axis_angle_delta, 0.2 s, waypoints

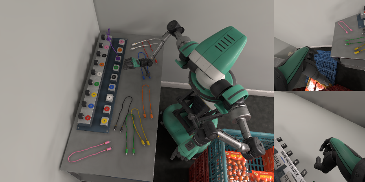R 465 -430 139, 95 -28 -14, 23 32 92, 11, tips 17 28 107, 17 66 108, 6 43 74, -10 40 66, -21 39 60. L 519 310 316, 0 0 -100, -100 0 0, 72, tips 15 12 123, 16 -105 124, 6 -43 74, -10 -40 66, -22 -39 60. Base. Camera 846 467 1412, -25 -45 -86, -86 51 -2

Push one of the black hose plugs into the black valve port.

right position: 2.3 3.6 -0.2; rotation: 0.95 -0.22 0.22 9.5; gripper: 1.2; thumb: 0.0 0.0 0.0; index: 0.0 0.0 0.0; middle: 0.0 0.0 0.0; ring: 0.0 0.0 -0.1; little: 0.0 0.0 0.0
left position: 0.0 0.0 0.0; gripper: 7.2; thumb: 0.0 0.0 0.0; index: 0.0 0.0 0.0; middle: 0.0 0.0 0.0; ring: 0.0 0.0 0.1; little: 0.0 0.0 0.0
base: 0.0 0.0 0.0
